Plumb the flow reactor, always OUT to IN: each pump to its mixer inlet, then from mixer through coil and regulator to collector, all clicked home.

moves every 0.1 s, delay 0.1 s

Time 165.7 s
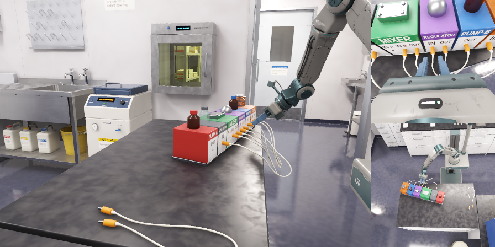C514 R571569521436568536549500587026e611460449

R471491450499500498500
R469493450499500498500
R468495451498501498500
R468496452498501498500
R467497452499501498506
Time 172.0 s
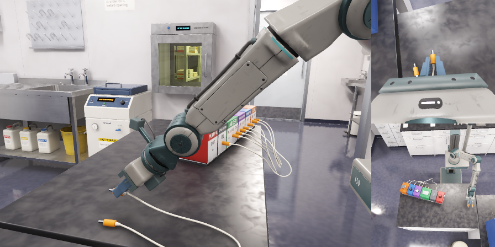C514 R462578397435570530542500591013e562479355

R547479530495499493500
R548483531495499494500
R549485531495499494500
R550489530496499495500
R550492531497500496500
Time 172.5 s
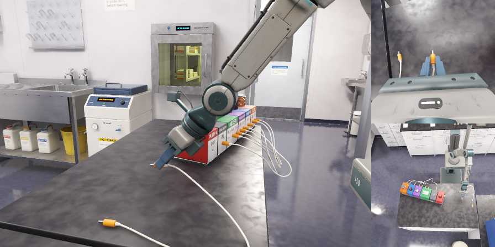C514 R485568411442578523541504591013e575457378

R551496531
R550498532500501499500
R548501535501501500500
R545504538502502501500
R542508542503503501500
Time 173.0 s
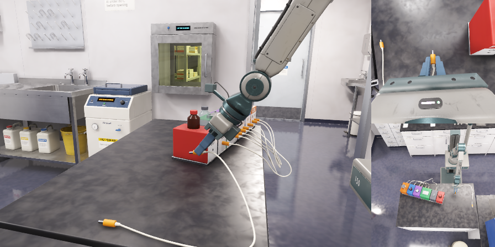C514 R511566426444580522542504591013e589446396

R539511543504503502500
R537514544505503504500
R536517544505504507500e493509526
R532520540506504508500e485515527
R525521534506503508500e481519528
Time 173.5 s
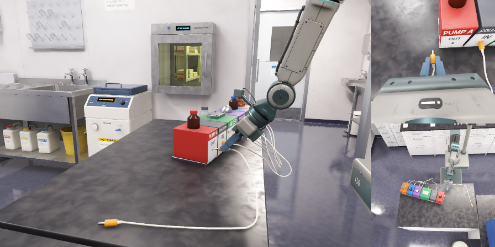C514 R530571447441575530546501589013e592447409

R514519525504502505500
R503515516502502503500
R498509507
hold
hold
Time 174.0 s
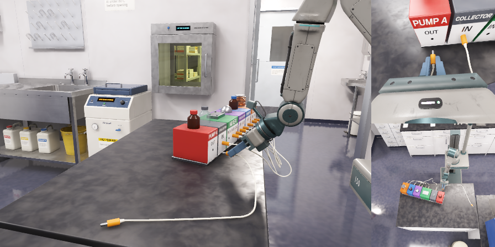C514 R536580458436568537550500587013e585455419

hold
R494498503
R488496507
R485495509
R485496509
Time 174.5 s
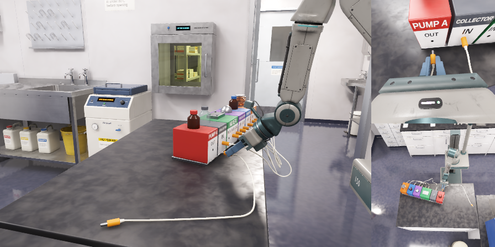C514 R534579460436568537550500587013e584455419

R487498507500499501500
R489499506
R490499506
R491499506
hold
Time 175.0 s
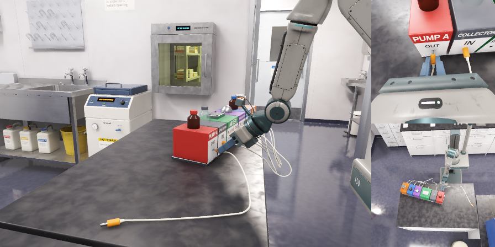C514 R529578463436568536549500587013e584455420

R494499503501500502500
hold
hold
R493498504501500502500
R489498506
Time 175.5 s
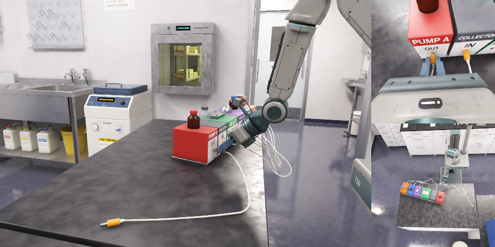C514 R527579464436568536549500587013e583456420

R485497508502500503500
R483497509
R483497509
hold
hold
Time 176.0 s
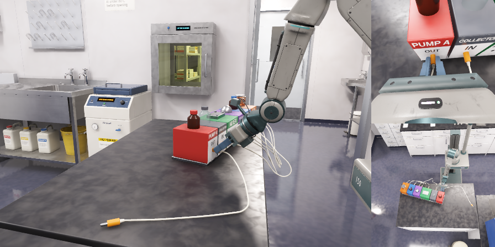C514 R526579465437568536549500587013e583457421

R494498503501500502500
R502499499500500501500
R503499498
hold
hold
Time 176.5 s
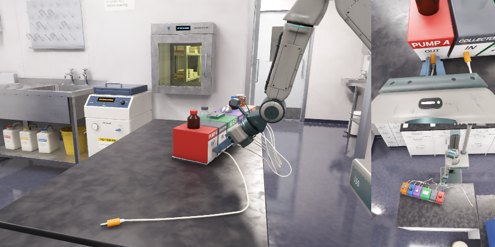C514 R526579465436568536550500587013e583456421

R502499498500500500514
hold
hold
hold
hold
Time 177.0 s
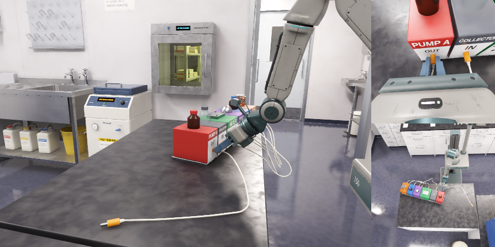C514 R526579465436568537550500587024e583456420

hold
R501500499
R505496497
R510490492500499500500
R513482483500497500500
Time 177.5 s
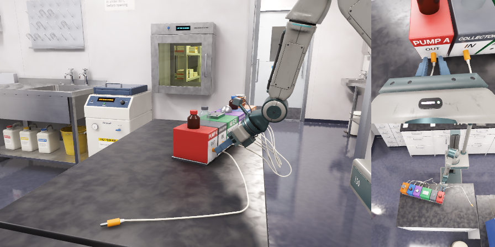C514 R528577463436568536550500587027e584455420

R511476473499495499500
R499477462499492499500
R484481454499489498500
R472488451499487498500
R466491453498486497506
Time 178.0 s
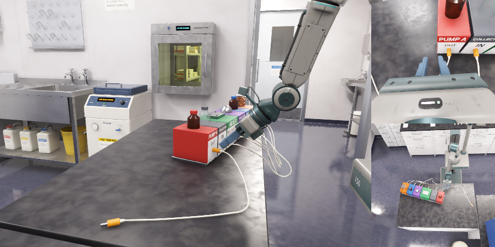C514 R527568447434570527538500593027e594447411

R463494455498486497500
R462495456499487498500
R461497455500487499500
R461498456500486499500
R460499458500486500500
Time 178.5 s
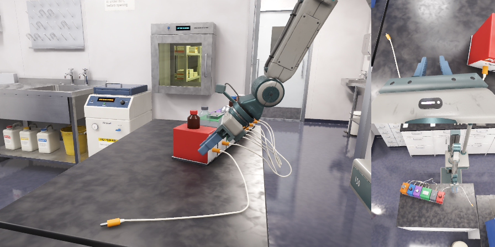C514 R508565424432572511516500599033e591446405

R460499458500486501500
R460500457500486502500
R460501457500485503500
R460503458500485503500
R460504458500486503500
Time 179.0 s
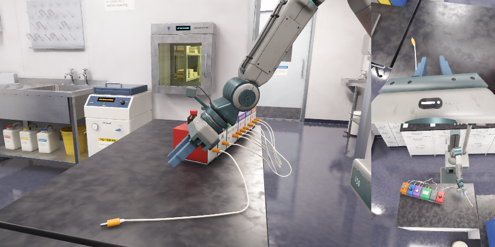C514 R488565403430571493490500600033e582452405

R461505458499486503500
R462508459499486502500
R466513466499487502500
R471518471499490501500
R482519482499494501500
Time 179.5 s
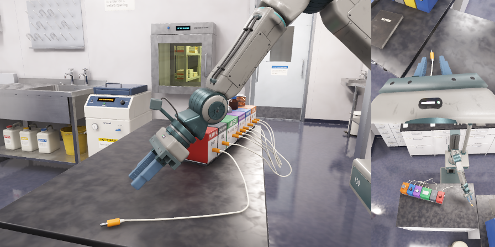C514 R469570383431568476467500595033e569464409

R491517491500497500500
R498511498
hold
hold
R501499500
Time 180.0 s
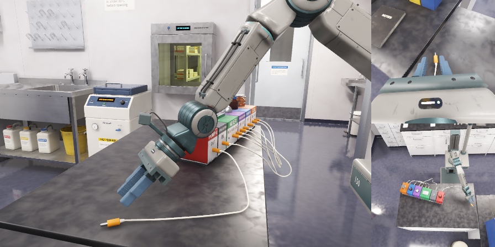C514 R465576380432568473464500593033e563471410

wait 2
R497506500
R494514501
R491521501500500501500
R491524500
R493521500
